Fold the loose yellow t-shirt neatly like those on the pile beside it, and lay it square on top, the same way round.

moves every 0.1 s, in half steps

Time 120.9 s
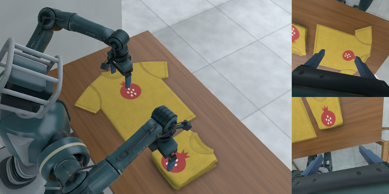C551 R522756393500600500556500417110e466717345 L482767490500600500437500578089e414714521

L430538525500488500494
L434540526500488500500
L439542525500488500493
L441542522500488500500e451500529
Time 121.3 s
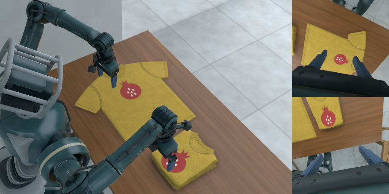C551 R522756393500600500556500417110e466717345 L467776495501600500430500572075e402713531

L445540520500488500495e455498521
L451540517500488503500
L455542516500490503494
L459544514500490500500
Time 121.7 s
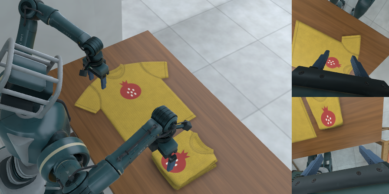C551 R522756393500600500556500417110e466717345 L456785498500600500424500565064e393714535

L461544513500488500495
L462544511500488500500
L465544511500488500495
L465544511500488500500
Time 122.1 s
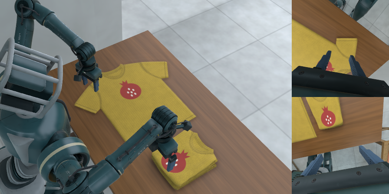C551 R522756393500600500556500417110e466717345 L449793500500600500420500559055e388716540

L465544511500488500495e485522525
L468544511500490500500e488524524
L469546510500490500495e492526523
L473546508500488500500e496522521
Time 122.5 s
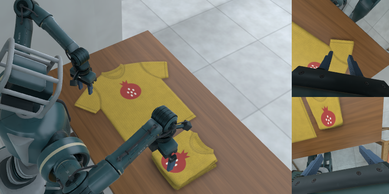C551 R522756393500600500556500417110e466717345 L441804503500600500414500552044e385721544

L475548507500488500496e499524521
L478548506500490500500e503524517
L480548503500490500496e506528520
L484548502500488500500e512534522
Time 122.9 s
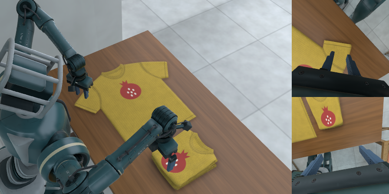C551 R522756393500600500556500417110e466717345 L436814504500600500410500544036e386726549

L487546502500488500500e514536524
L493528502e510524515
Le503508506
hold
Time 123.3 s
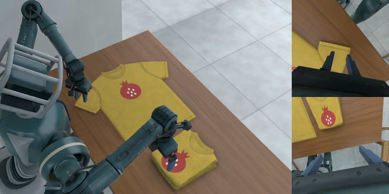C551 R522756393500600500556500417110e466717345 L434821504500600500408500540036e388731552

hold
hold
R500500497 L500500500
R501502493503504500500
R501504487504508498500
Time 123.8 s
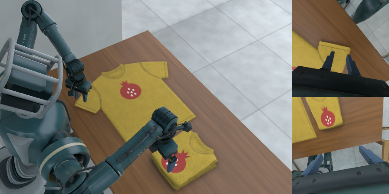C551 R522756392500600501555501416110e466718344 L434821504500600500408500540036e388731552

R501504482506510500500e496520477
R501508476508514500500e499528472
R503512470508518500500e497536465
R503516467511518500500e497542462
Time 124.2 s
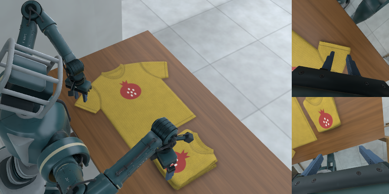C551 R522758387501600507545506411110e466723338 L434821504500600500408500540036e388731552

R502520469513520501500e500550459
R505524472514522502500e503558459
R505530477514522502500e509566462
R507534484516522504500e514572464
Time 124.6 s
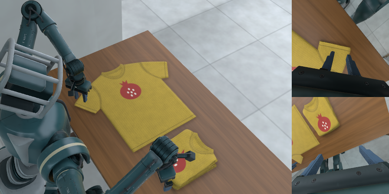C551 R523763382502599516532515407110e466736329 L434821504500600500408500540036e388731552

R508536494516522504500e520578470
R510538504517520505500e526580478
R512540519517516505500e538582489
R511548538514512508500e545580498
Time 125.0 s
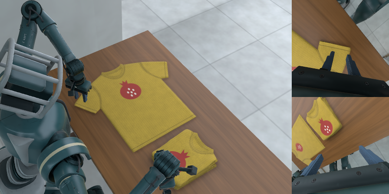C551 R525772384502595530516530406110e472753325 L434820504500600500408500540036e388731552

R510558559512504511500e557576512
R507558578509498511500e566574523
R500552593506494508500e572564540
R492548605502488507500e572552549
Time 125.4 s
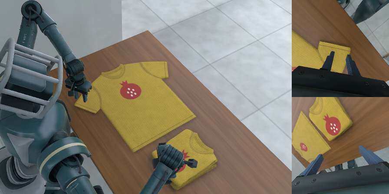C551 R526784401494593536516536408110e486768330 L434821504500600500408500540036e388731552

R480550610499484507500e568536556 Le500500500
R470548609497480506500e564520557
R460542610493478502500e564508566
R457538602489478500500e559496566
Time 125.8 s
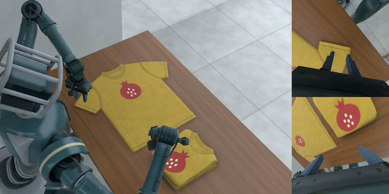C551 R519794425486594530528533410110e500774343 L434821504500600500408500540036e388731552

R453536585489478498500e549488562
R452532575489480495500e540480562 Le499500499
R453526565487482493500e535472563
R456524552485482489500e529468557
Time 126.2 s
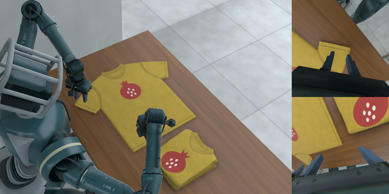C551 R510800438485597520541524412110e509770357 L434821504500600500408500540036e388731552

R462524541485484489500e523468552
R466522531485486489500e519470547
R470520524488488489500e513470542
R475518518488490489500e508466538
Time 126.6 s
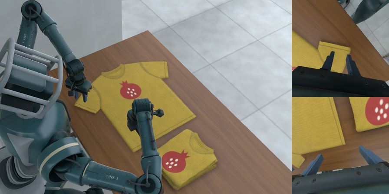C551 R502805446492599508552511415110e513763368 L434821504500600500408500540036e388731552

R481514512490492490500e505470532
R486510509491494492500e504474525
R490508505494496492500e502482518
R494506503497498494500e500488511
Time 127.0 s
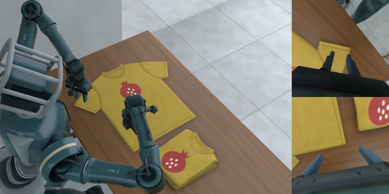C551 R499808448499600501556501417110e514757374 L434821504500600500408500540036e388731552

R497504500497498497500
hold
hold
R501500501501498501491 L502500504500498500500
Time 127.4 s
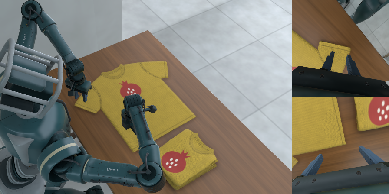C551 R498808448500600500557500418110e514757375 L434821504500600500408500540036e388731552

R507504504500486500500 L509500520500486500500e491520513
R514508505500472500487 L517500538500474500500e482536525
R517510508500466500500 L520500546500470500500e478540526
R519510506500466500492 L520500546500470500503e480536522
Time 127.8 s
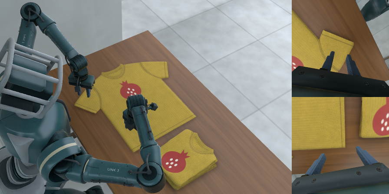C551 R501810449500600500572500431089e515758375 L438821512500600500403500523036e384737556

R517512508500466500500 L518500545500472500500
R517512508500466500493 L517500543500472500500
R516512507500466500500 L517500540500474500500e489518509
R516512507500468500493 L518502539500474500500e492526512
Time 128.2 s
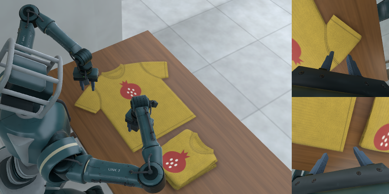C551 R505812450500600500587500451074e515760376 L441821521500600499400500502039e381742558

R514512508500468500500 L517502538501474499500e495522509
R513512507500468500494 L515500536501476499500
R513514504500468500500 L515500533500478500500
R514514505500470500495 L515502533500478500500
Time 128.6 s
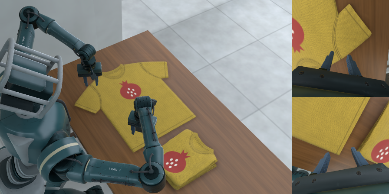C551 R507815452500600500596500471065e516762377 L444821528500600500401500487039e380745560

R514514505500470500500 L514502532500478500500
R511514505500470500496 L512502531500480500503
R510514504500470500500 L512502528500482500500
R510514504499470499497 L511502527500482500500
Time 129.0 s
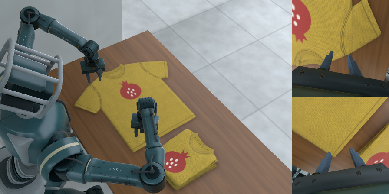C551 R510818453500600500600500496052e516764378 L448822535500600500405500470042e380746560

R510514504500472500500 L511502524500482500500
R510516504500472500497 L511502524501484499500
R509516503501472499500e500502503 L509504522501486499500
R507516504500472500497e500498503 L508506521500486500500
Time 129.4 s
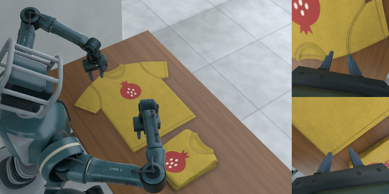C551 R512822453500600500598500517046e517765378 L450822540500600500409500459042e380747560

R507516504500472500500 L509510520500486500500
R507516504500474500500 L508512518500486500500
R506518503500474500500 L508514518500488500500
R506518503500474500496 L508516515500488500500
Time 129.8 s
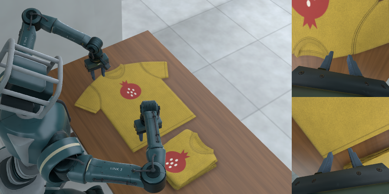C551 R513825454500600500594500534046e517766379 L451825543500600500413500451042e381748561

R506520503500474500500 L508520515500490500500
R507520501500476500500 L506522514500490500500e504518507
R506520503500476500500 L505522513500492500500
R504518501500478500500 L505520510500492500500
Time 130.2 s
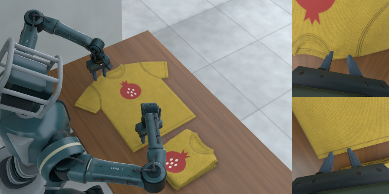C551 R515829455500600500586500551042e517768380 L452829546500600500417499445042e383751562

R503512500500486500500 L503512506
hold
hold
R500504500 L500504500
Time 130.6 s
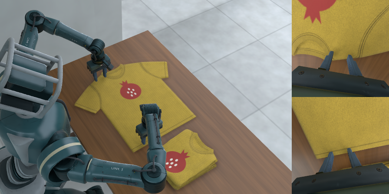C551 R515831455500600500582500557042e517769380 L453831547500600500418500443042e383752562

R500510500 L501508501
R500512500 L501510501
R500512500 L501510501
R500512500 L500510500
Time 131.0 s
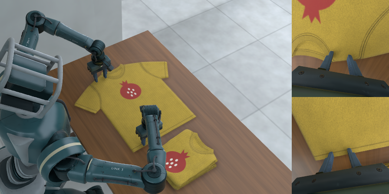C551 R515833455500600500582500557042e517770380 L453833547500600500418500443042e384753562

R501510501 L500510500
R501506501
hold
hold
L499504501
L500506500
L500506500
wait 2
